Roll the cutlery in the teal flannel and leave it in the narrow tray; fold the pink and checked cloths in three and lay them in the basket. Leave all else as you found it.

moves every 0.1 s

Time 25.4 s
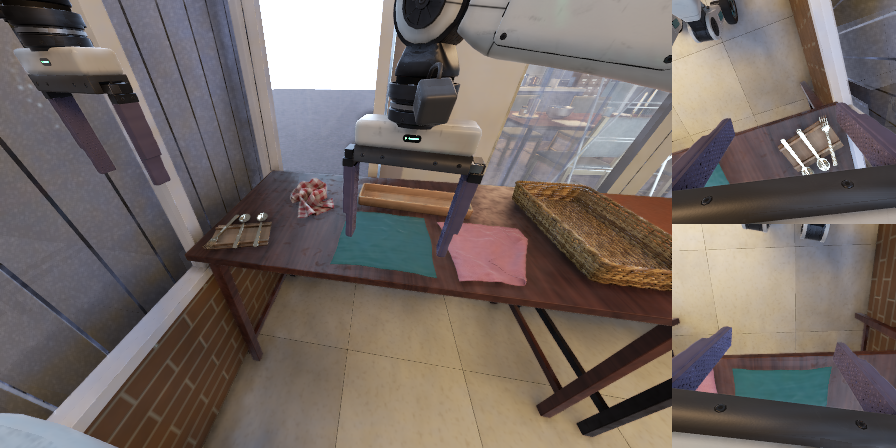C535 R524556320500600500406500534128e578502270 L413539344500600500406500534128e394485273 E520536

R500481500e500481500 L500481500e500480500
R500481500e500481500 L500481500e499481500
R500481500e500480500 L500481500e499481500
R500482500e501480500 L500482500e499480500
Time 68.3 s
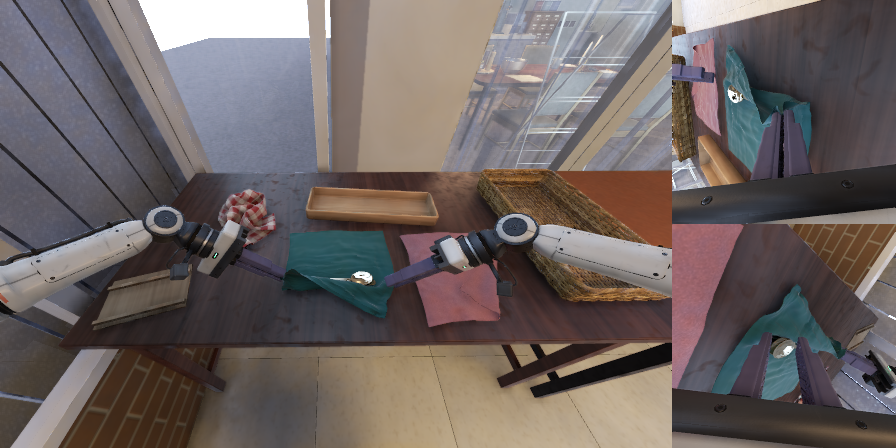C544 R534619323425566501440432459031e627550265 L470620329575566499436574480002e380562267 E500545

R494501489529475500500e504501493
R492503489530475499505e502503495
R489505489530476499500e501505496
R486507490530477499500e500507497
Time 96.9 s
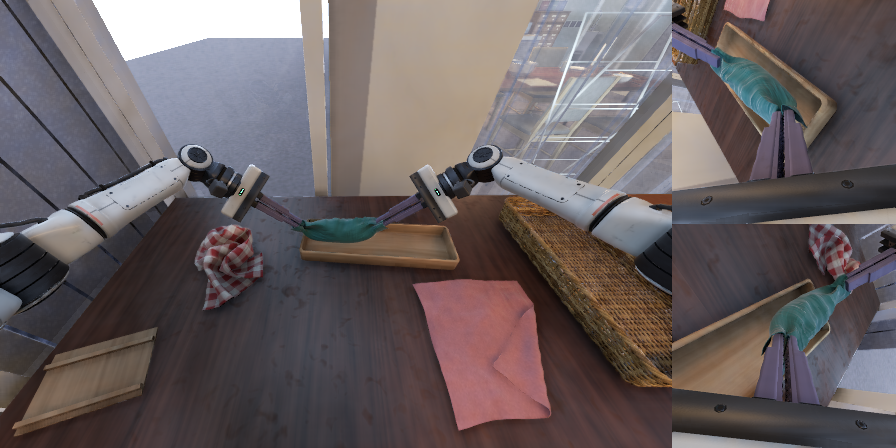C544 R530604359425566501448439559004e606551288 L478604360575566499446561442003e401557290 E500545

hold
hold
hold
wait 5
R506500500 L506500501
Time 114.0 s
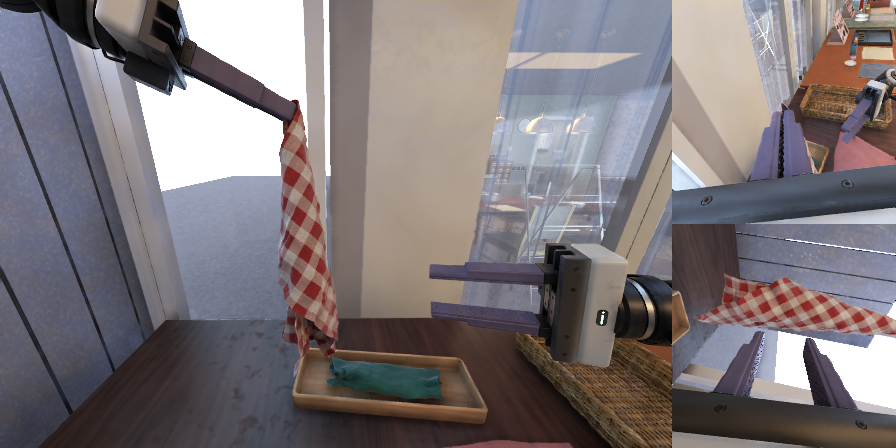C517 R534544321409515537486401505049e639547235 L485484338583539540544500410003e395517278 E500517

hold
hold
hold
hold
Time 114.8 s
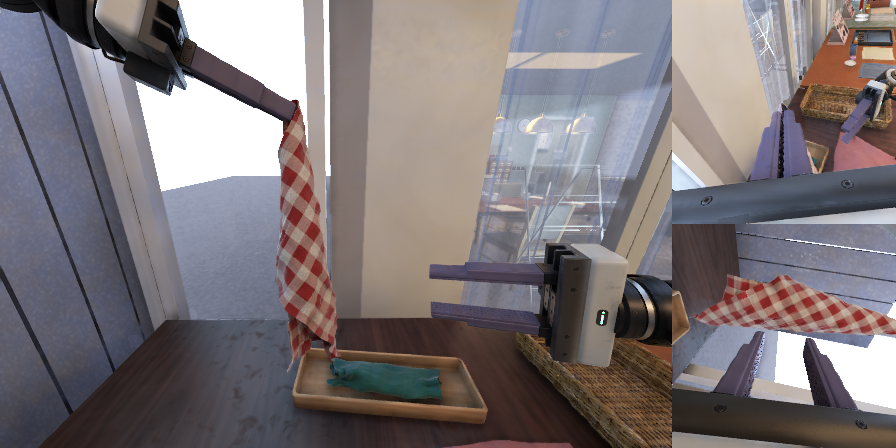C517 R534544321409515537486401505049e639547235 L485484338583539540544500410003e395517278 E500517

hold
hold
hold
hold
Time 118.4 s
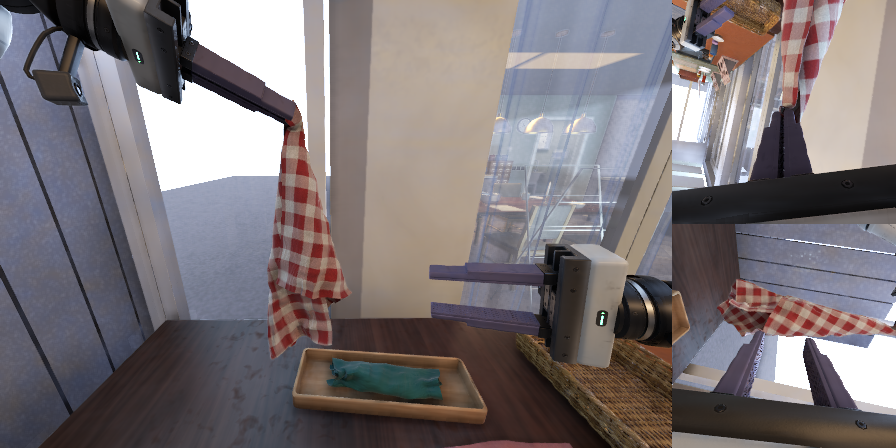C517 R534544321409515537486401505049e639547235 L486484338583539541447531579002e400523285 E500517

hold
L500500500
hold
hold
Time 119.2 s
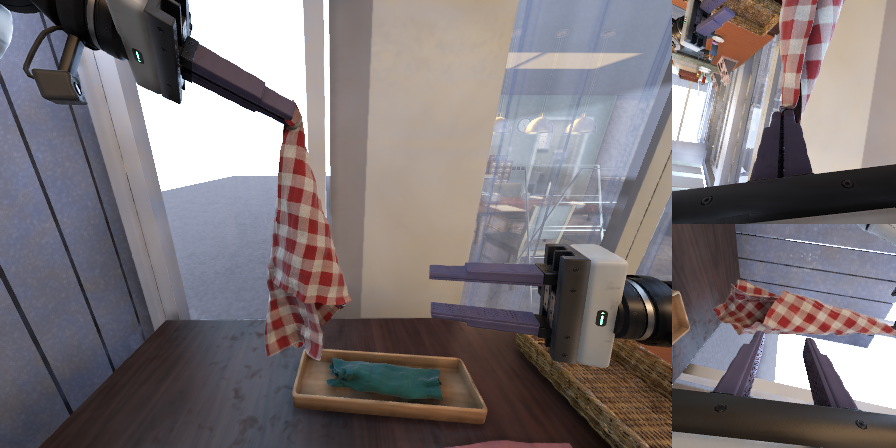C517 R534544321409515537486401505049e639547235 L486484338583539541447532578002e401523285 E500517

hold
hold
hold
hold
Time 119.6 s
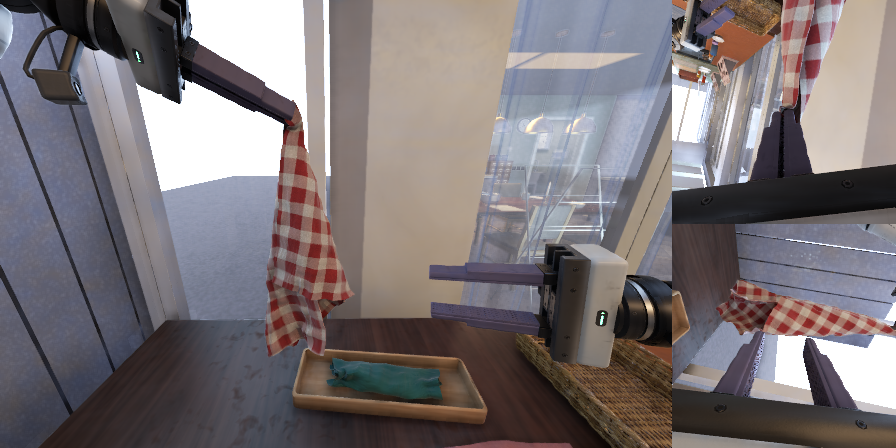C517 R534544321409515537486401505049e639547235 L486484338583539541447532578002e401523285 E500517

hold
hold
hold
hold
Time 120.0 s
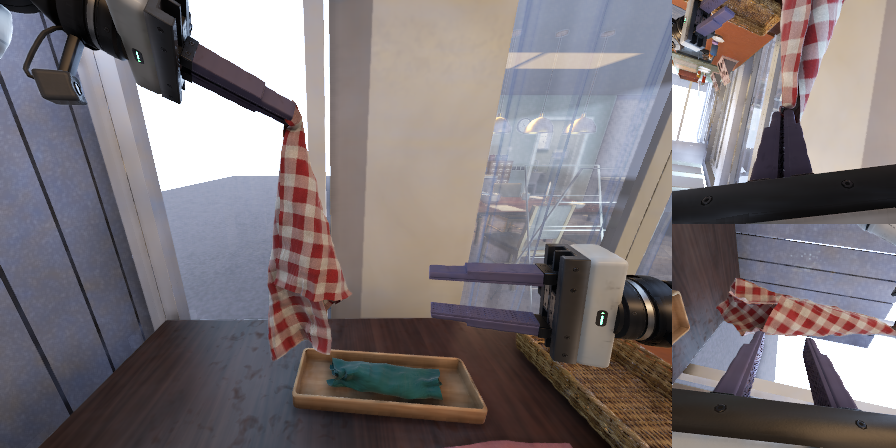C517 R534544321409515537486401505049e639547235 L486484338583539541447532578002e401523285 E500517

hold
hold
hold
hold
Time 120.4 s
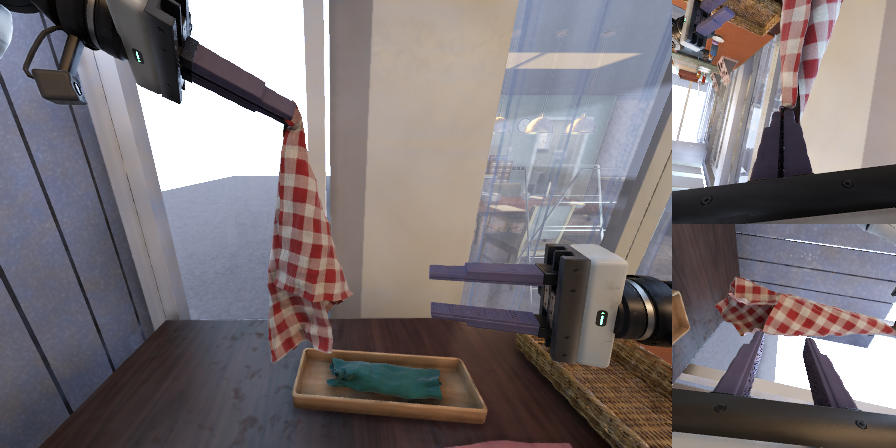C517 R534544321409515537486401505049e639547235 L486484338583539541447532578002e401523285 E500517

hold
hold
hold
hold
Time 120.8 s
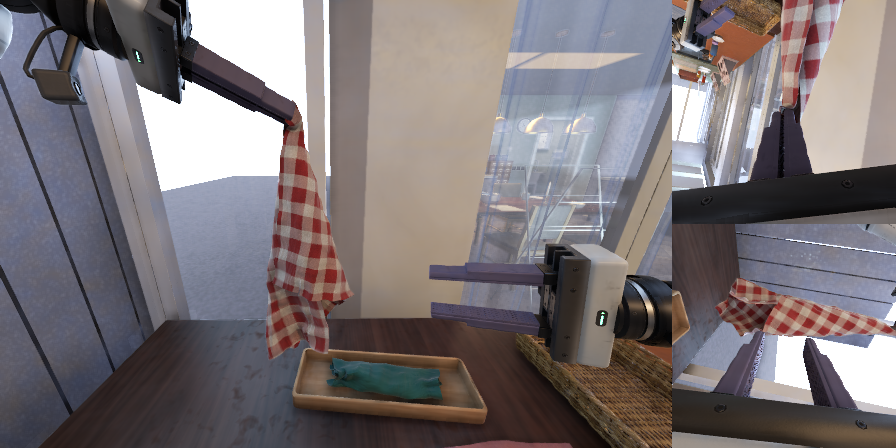C517 R534544321409515537486401505049e639547235 L486484338583539541447532578002e401523285 E500517

hold
hold
hold
hold
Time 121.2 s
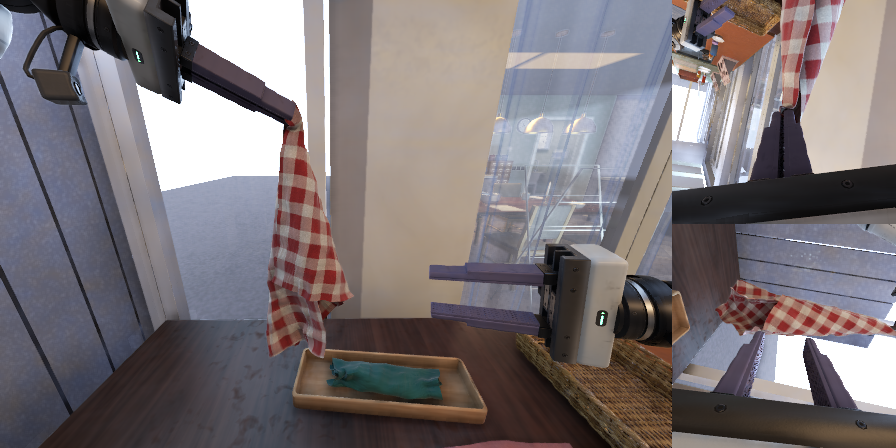C517 R534544321409515537486401505049e639547235 L486484338583539541447532578002e401523285 E500517

hold
hold
hold
hold
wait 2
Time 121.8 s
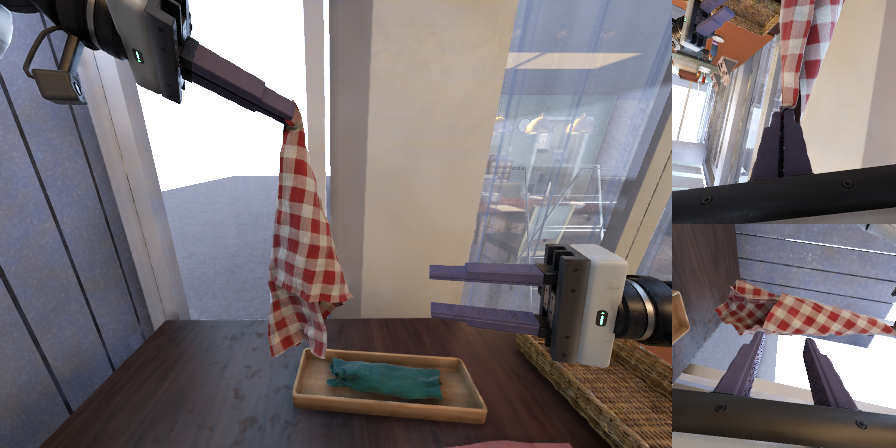C517 R534544321409515537486401505049e639547235 L486484338583539541447532578002e401523285 E500517

hold
hold
hold
hold
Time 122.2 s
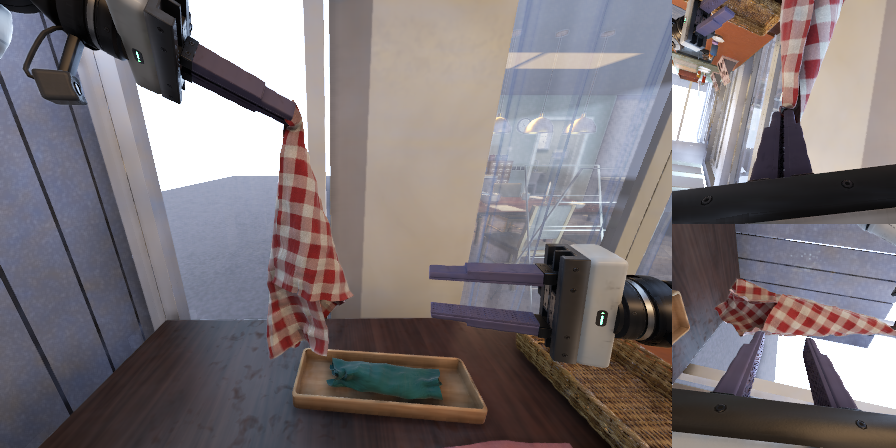C517 R534544321409515537486401505049e639547235 L486484338583539541447532578002e401523285 E500517

hold
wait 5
R499501500502499500504 L500498500
R497501501505497501506 L500495500
R495503502510495501500 L500490500
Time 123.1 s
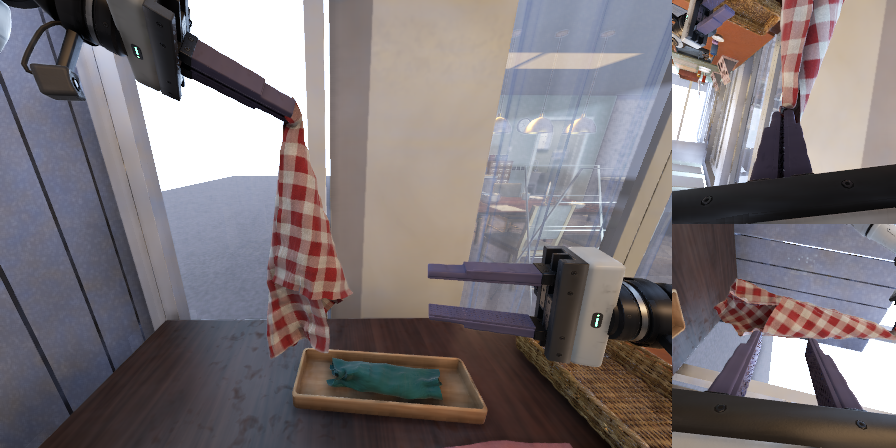C517 R534545321407512535487401499055e639548236 L485483338583539541447532578002e401522285 E500517

R493504502515493501503 L500486500
R489505502520489501500 L501482500
R487506503524487501500e492526526 L501479500
R486507504526486501500e487538530 L500477500
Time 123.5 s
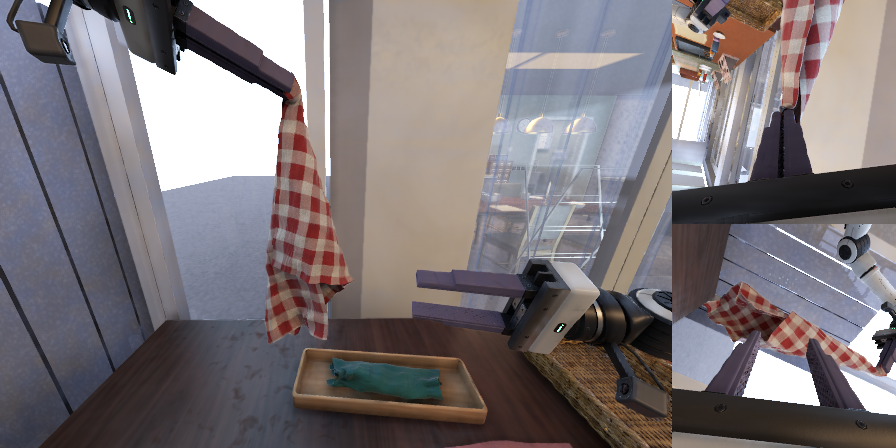C517 R529547322403503524490405472058e636555244 L486476338583539541447532578002e405516285 E500517

R486507503527487501500e480544533 L500477500
R486507503528489501500e477546528 L500478500
R486507504528492501503e473545524 L500479500
R486507504528497502500e472545516 L500482500
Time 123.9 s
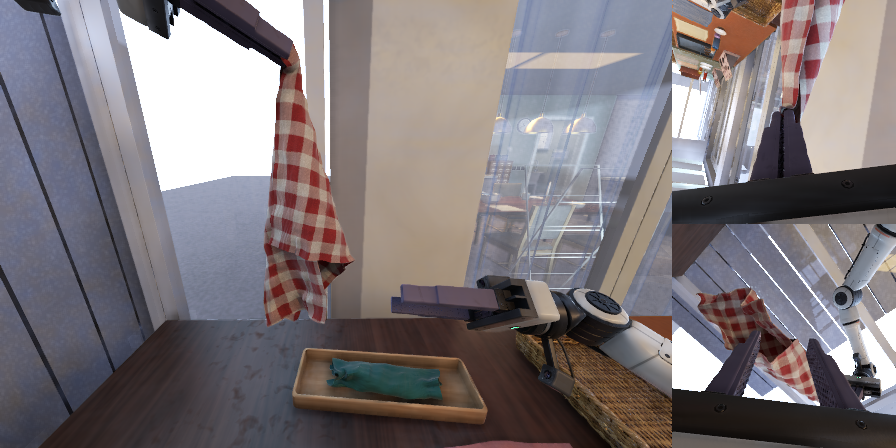C517 R523550323400494505501428430058e626574256 L486466338583539540447532578002e411508283 E500517

R486507503529501503500e472543508 L500485500
R486507503529505503500e476536501 L500488500
R486506504529508504500 L500489500
R486506504528509504500 L500490500
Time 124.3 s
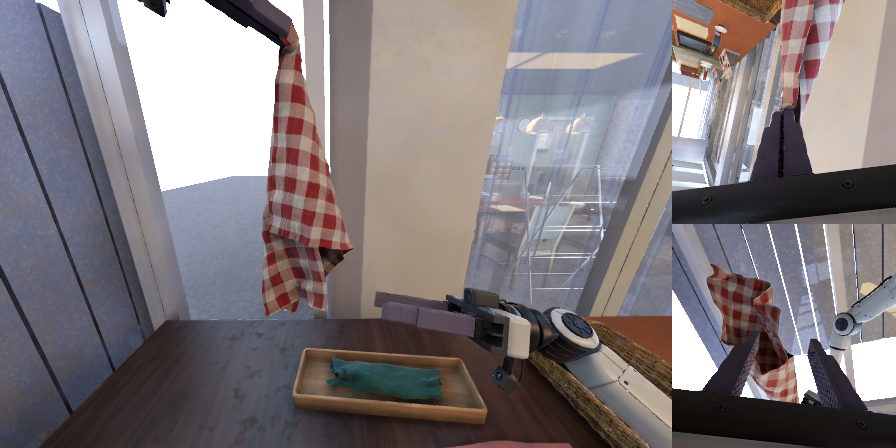C517 R517553325401487508498460408061e615591257 L486461338583539541447532578002e414503281 E500517

R487507503526509504500 L500491500
R489505503523508504500 L500493500
R491504502518506503500 L500494500
R493503502513504502500 L500495500
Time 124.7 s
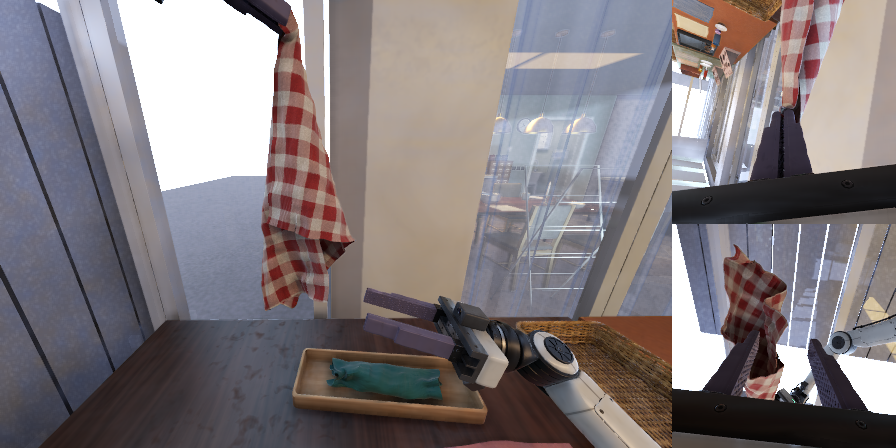C517 R512556326404476513488495401061e607601255 L486457338583539541447532578002e417499280 E500517

R496502501508503501500 L500497500
R498501500
Re503498500
hold
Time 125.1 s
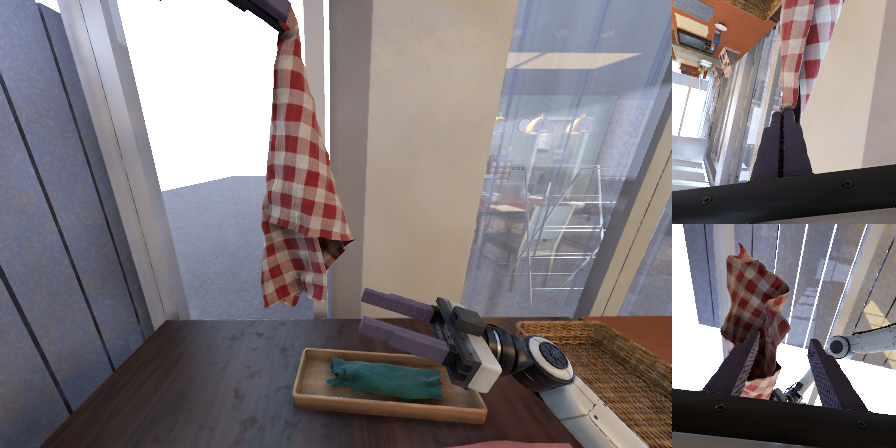C517 R511556326404475514485500401061e605603254 L486457338583539541447532578002e418499280 E500517

hold
R500500500
R499500500500500500497
R495498500500502500500
R489495499500504500500
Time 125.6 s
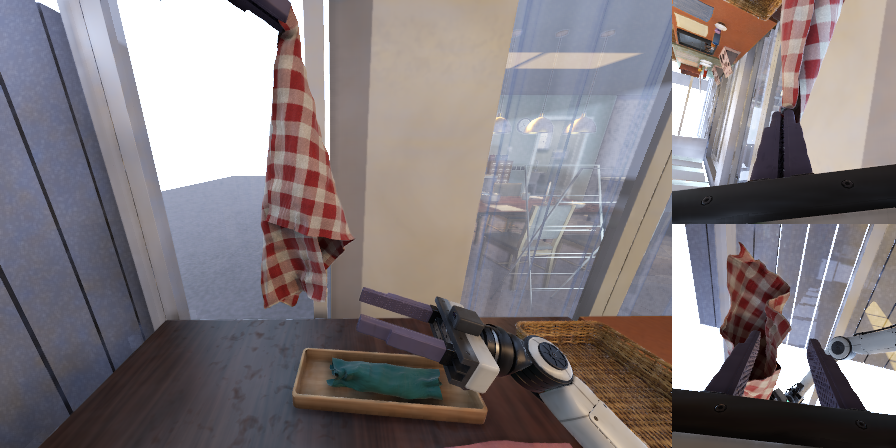C517 R510555326404475516484500401058e605602254 L486457338583539541447532578002e418499280 E500517

R482492498500505500500
R476491500500506500500
R474491503500505500500
R474492504
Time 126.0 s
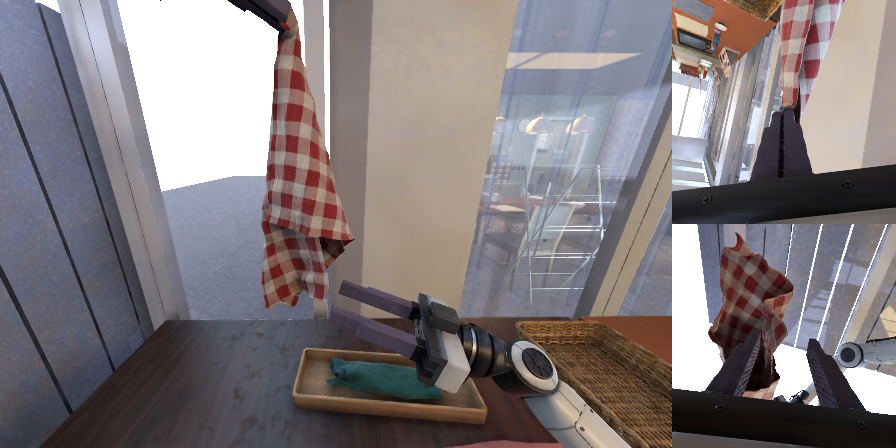C517 R499551327406475523477500403058e604602257 L486457338583539541446532578002e418499280 E500517

R476494505500501500500e493495517
R480495505
R486496504
R491497503500500500460
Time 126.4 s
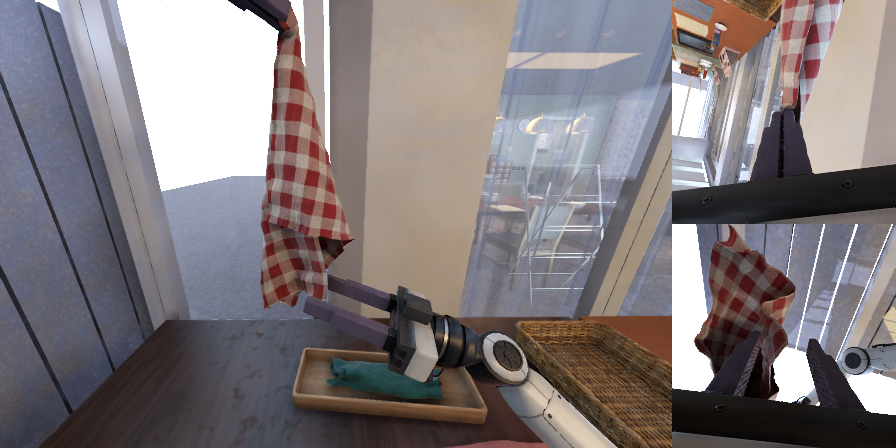C517 R491549328406475523476500403058e600600263 L486457338583539541446532578002e418498280 E500517

R494499501500500500460
R497500501500500500460
hold
R500500500500500500463
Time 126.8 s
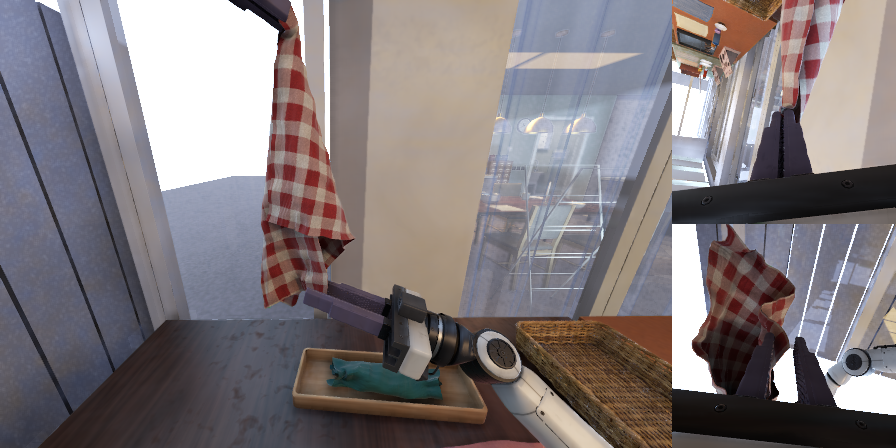C517 R490549329406475523476500403018e599600264 L486457338583539541447532578002e418498280 E500517

R500500500500500500476
hold
R500500500
hold
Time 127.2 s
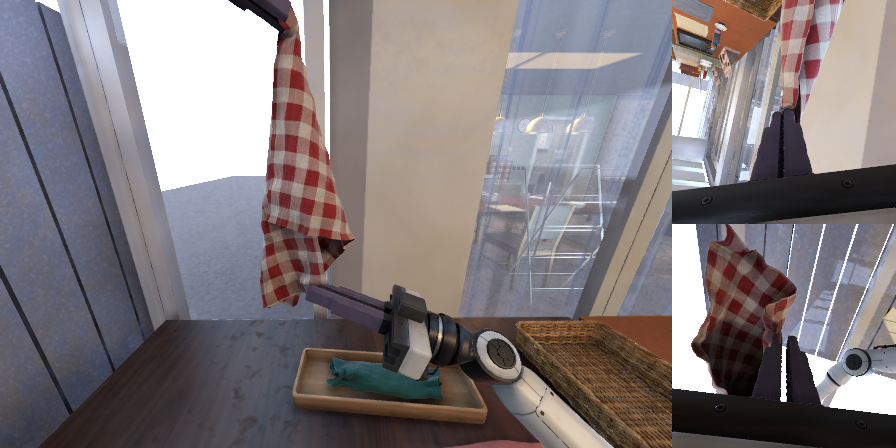C517 R490549329406475523476500403002e599600264 L486457338583539541447532578002e418498280 E500517

hold
hold
hold
hold
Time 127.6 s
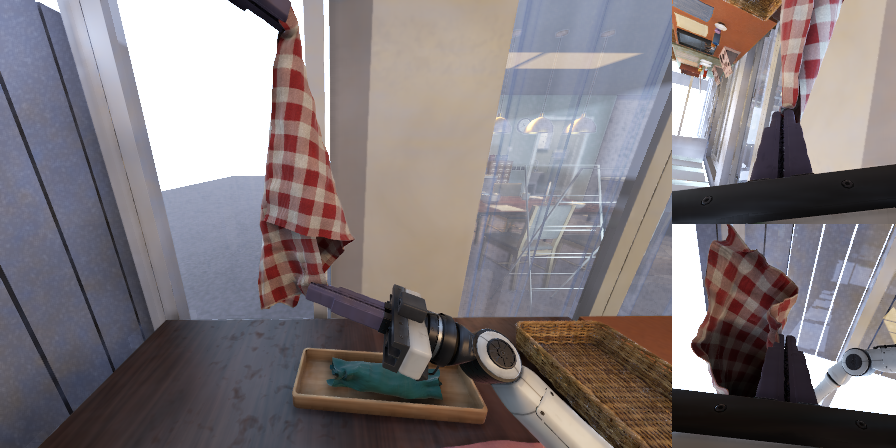C517 R490549329406475523476500403002e599600264 L486457338583539541447532578002e418498280 E500517

hold
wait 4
R500499500
R501496500497501500500 L498503500499500499500
R503493500493501500500 L497507499498500499500
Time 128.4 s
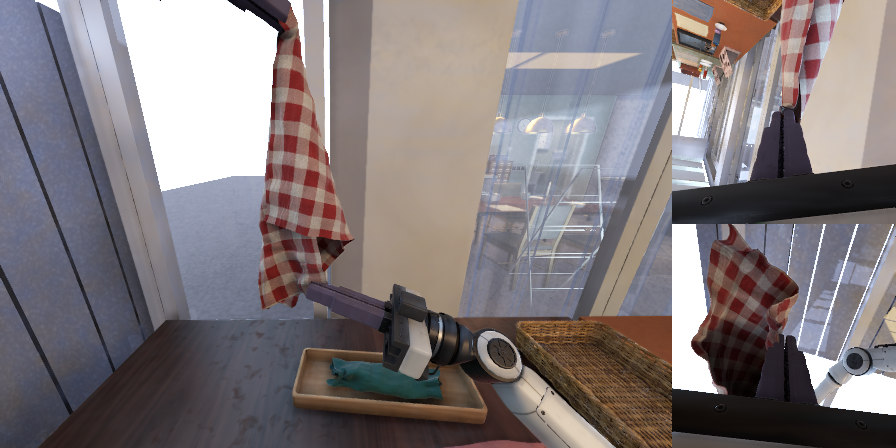C517 R490548329406475524476498403002e600599265 L485457338583539541447532578002e417499280 E500517

R505487501487502500500 L494513499496499497500
R507482502481502500500 L492517498495498496500
R508481502479503500500e538443512 L491520498494498496500e477521504
R509481502480503500500e535437509 L491520497494499496500
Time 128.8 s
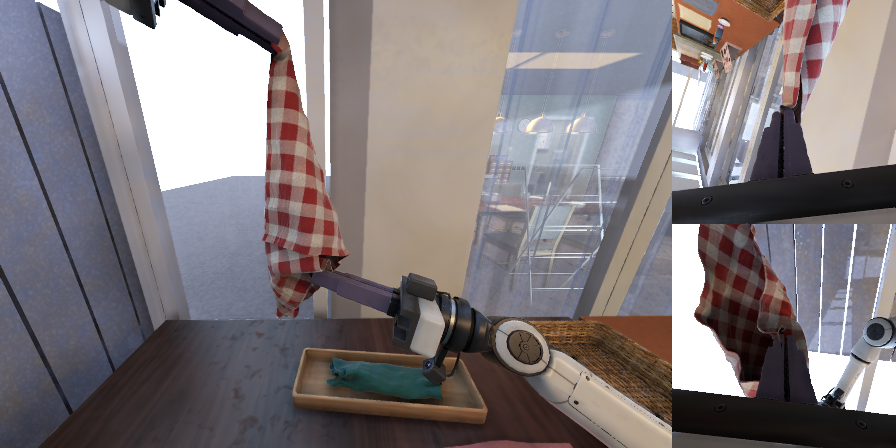C517 R493542329407483533472475407002e613582269 L482464337584537540446540574002e409507282 E500517

R509481502480502500500e529438505 L492519497494499496500
R509481502479502500500e520445502 L492519498494499496500
R509479501478503501500e510465501 L491520498493499496500
R509479502477503501500e502481503 L491521498493499496500
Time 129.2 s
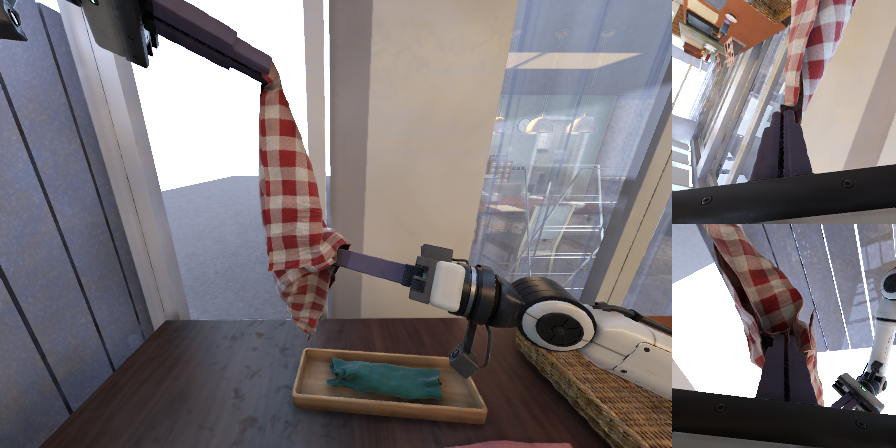C517 R497533330409494540469449420002e622560270 L479473336585535539448550569003e401516283 E500517

R510477503475504501500 L490523498493498495500
R513471504469504501500 L487529497491497494500
R515467504464505501500 L485533497490497493500
R515465503463505501500 L484535497489498493500
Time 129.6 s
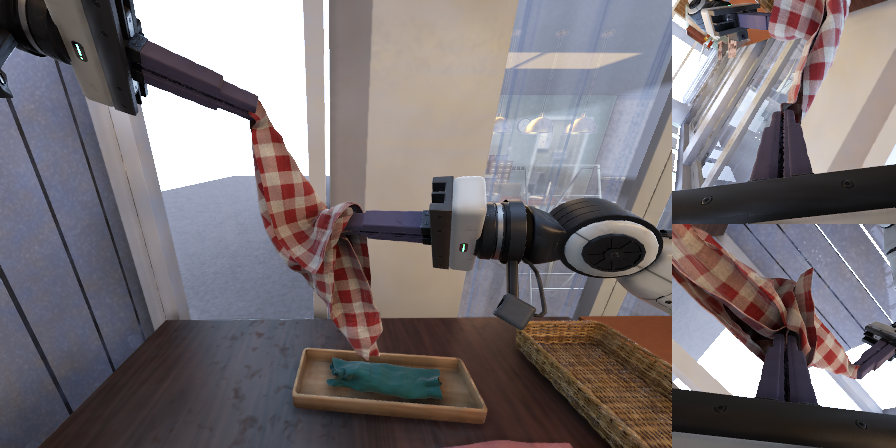C517 R502523332411509544466423447002e621550273 L474483335586533538450561561002e392529280 E500517

R514465503463506501500 L486536497489498493500
R514466503463506502500 L490537497489497493500
R513468503464507504500 L494538498488497492500e480528482
R511471503465509507500 L501538499488497492500e482526481
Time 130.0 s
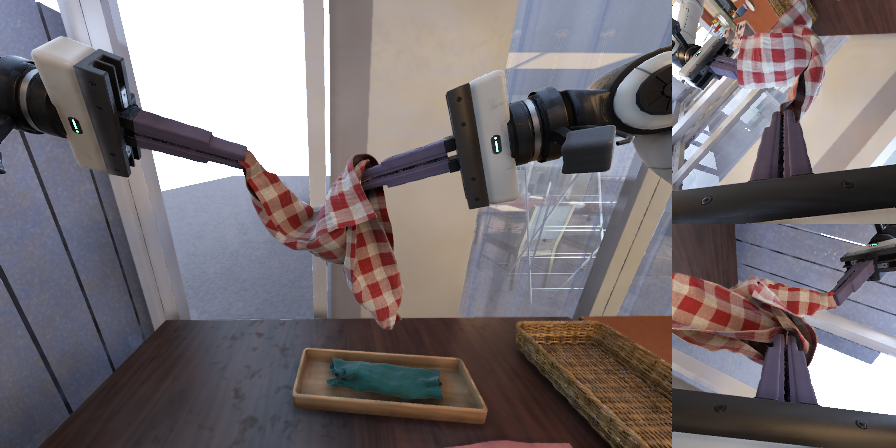C517 R508508333414531540465406499002e615534279 L469499334588529537455576548002e383543274 E500517

R509473504466511510500 L508539500489497493500
R507476504467513512500 L515541502489497493500
R506478504469514513500e495481498 L519541503488497492500
R504479504469515514500e496481496 L522542503488497492500
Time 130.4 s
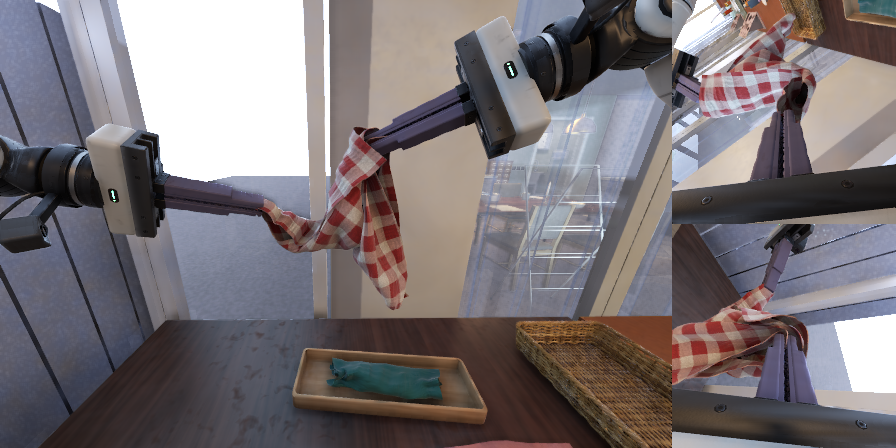C517 R512495335415538536486418555002e611524280 L474519335590524537464589529002e378554267 E500517

R504478504469516515500 L523542503488497492500
R504479504469516515500 L524543504488497492500
R505479504469516514500 L523542504489497492522
R504479504470515514500 L523541503489497493500
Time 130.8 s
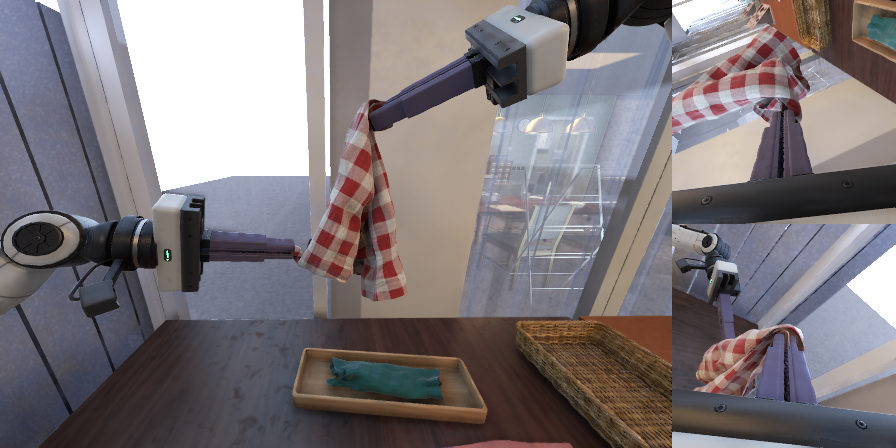C517 R514486336416538538518453586002e608517279 L484537336591519537475596511002e378563265 E500517

R504480504472514513500 L520538503490497493540e502513497
R503484503476512511500 L517532502491497494540
R503487502481510509500 L512526502493497495538
R502491502486507506500 L507518501495499497500
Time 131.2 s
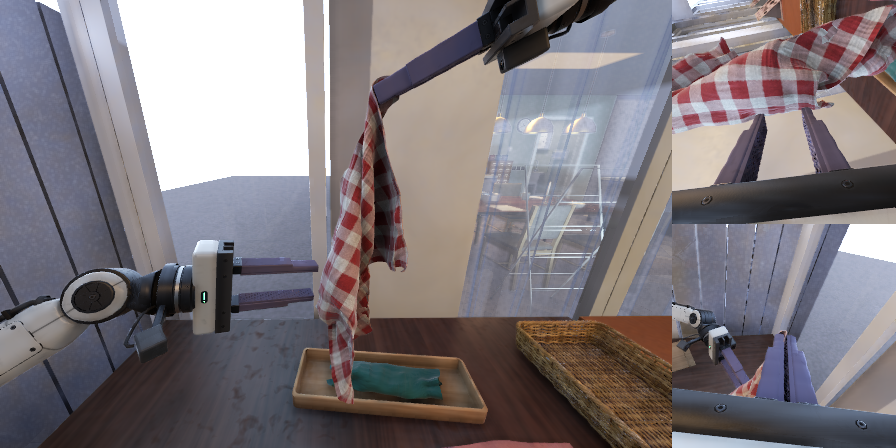C517 R515478338417539539539491592002e605511278 L492551337591515539484599497051e379568264 E500517

R501494501491505504500 L502512501497499498500
L497505500
R500499500499501501500 L493501498499500500500
L488496495
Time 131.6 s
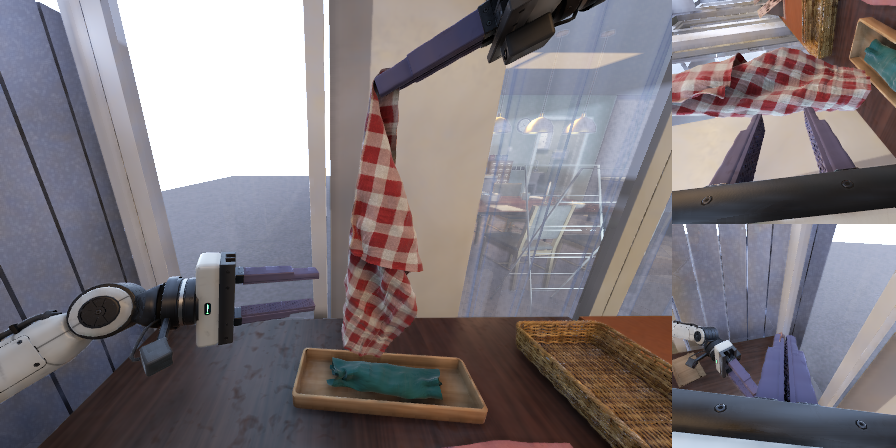C517 R515477338417539540543500590002e604510278 L491554337591515539486599494050e379570262 E500517

L483494490
L477492484
L472488480
L468486477
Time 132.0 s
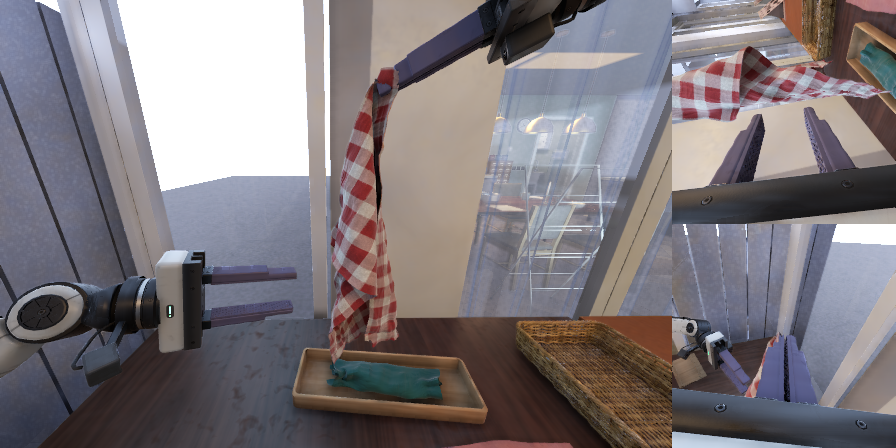C517 R515477338417539540543500590002e604510278 L482550331591515539486599494050e372566252 E500517

L467487476
L472488479
L478490483
L485493489
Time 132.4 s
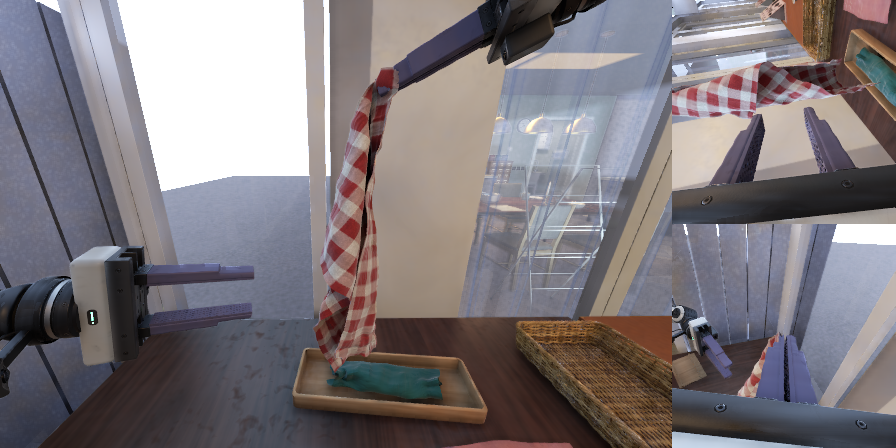C517 R515477338417539540543500590002e604510278 L469545322591515539486599494050e366558237 E500517

L491496493
L496498497
hold
hold
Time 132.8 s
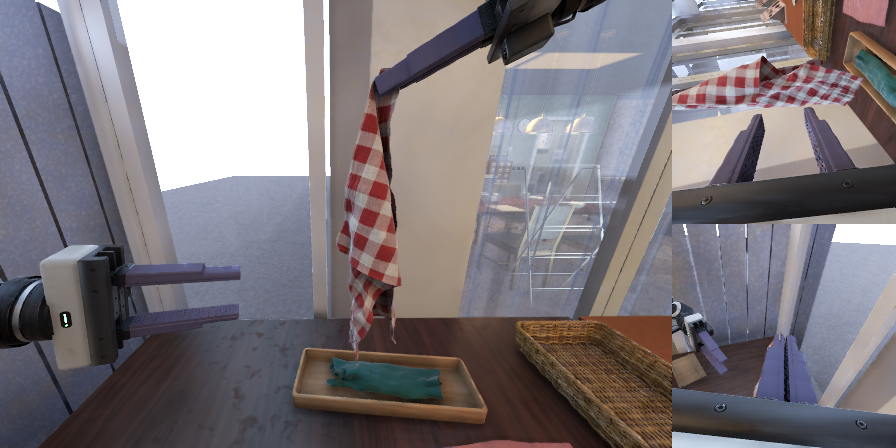C517 R515477338417539540543500590002e604510278 L467544320591515539486599494050e365555234 E500517

hold
hold
hold
hold
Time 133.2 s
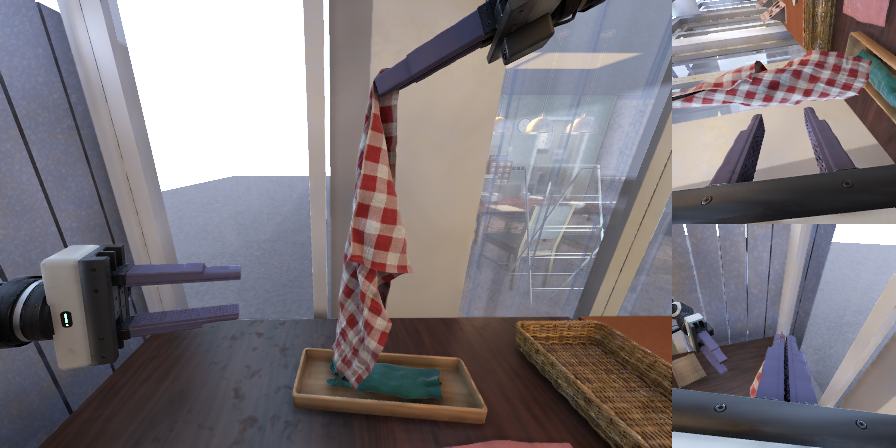C517 R515477338417539540543500590002e604510278 L467544320591515539486599494050e365555234 E500517

hold
hold
hold
hold
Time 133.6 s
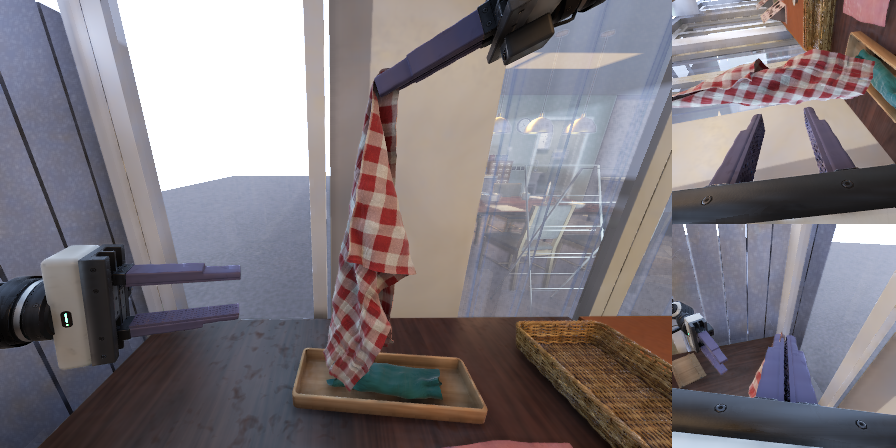C517 R515477338417539540543500590002e604510278 L467544320591515539486599494050e365555234 E500517

hold
hold
hold
hold
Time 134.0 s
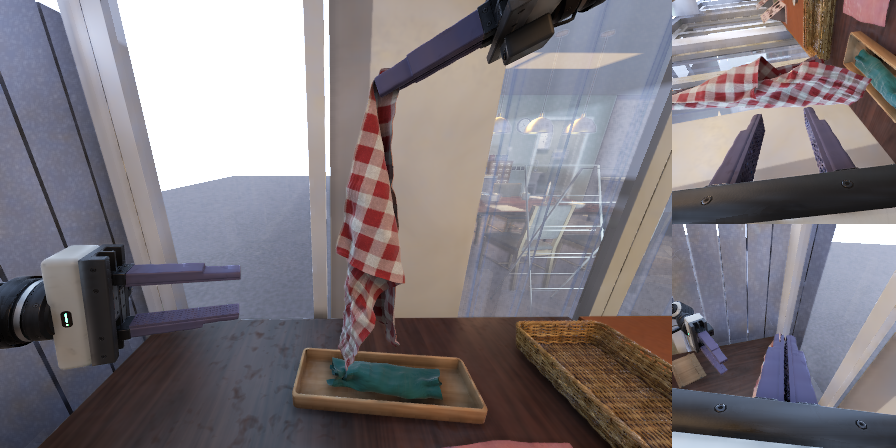C517 R515477338417539540543500590002e604510278 L467544320591515539486599494050e365555234 E500517

hold
hold
hold
hold
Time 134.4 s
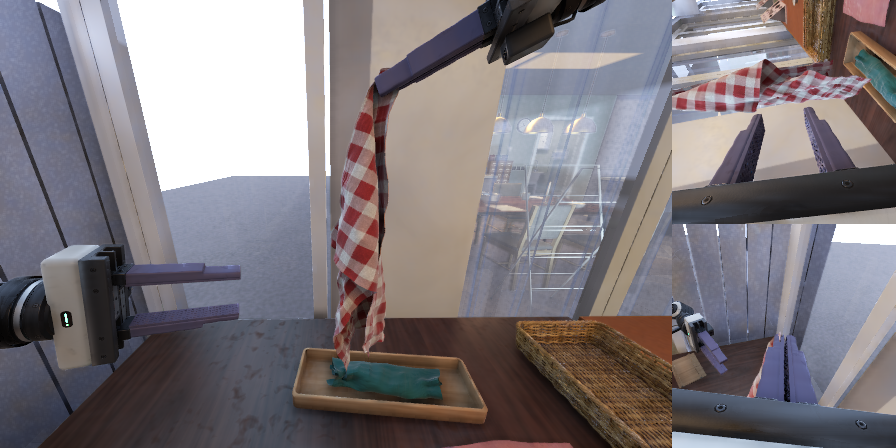C517 R515477338417539540543500590002e604510278 L467544320591515539486599494050e365555234 E500517

hold
hold
hold
hold
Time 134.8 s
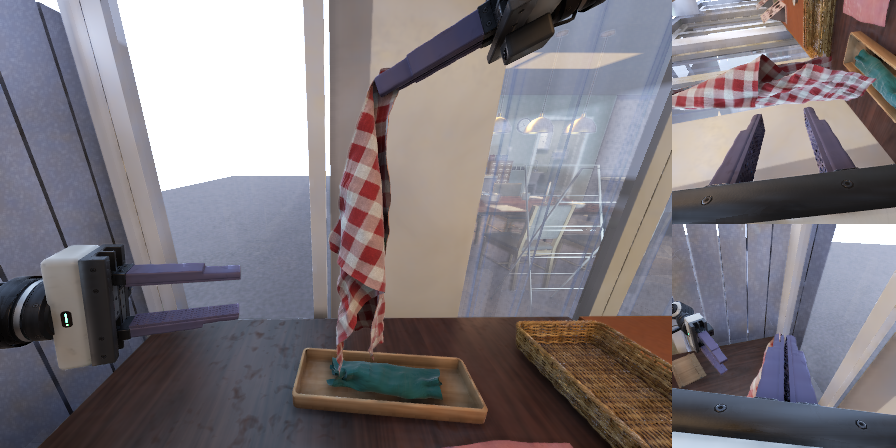C517 R515477338417539540543500590002e604510278 L467544320591515539486599494050e365555234 E500517

hold
hold
hold
hold
